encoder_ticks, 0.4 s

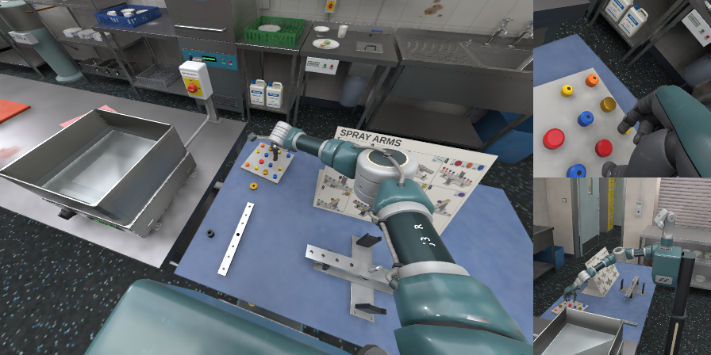R joints 79 -2 -106 54 -125 47 -119, 673 153 62, 1 0 -100, 97 26 1, 23, tips 15 19 125, 15 71 125, 6 43 74, -10 40 66, -22 39 59. Torso joints 794. Base. Head 18 54. Camera 126 22 646, 56 18 -81, 30 -95 0
2943,2025,845,2663,623,2584,698,23,15,19,125,15,71,125,6,43,74,-10,40,66,-22,39,59,794,0,0,2048,2247,2659

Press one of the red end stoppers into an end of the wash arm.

2929,2018,864,2647,607,2584,686,14,15,23,124,15,71,126,6,43,74,-10,40,66,-21,39,59,794,0,0,2048,2247,2659
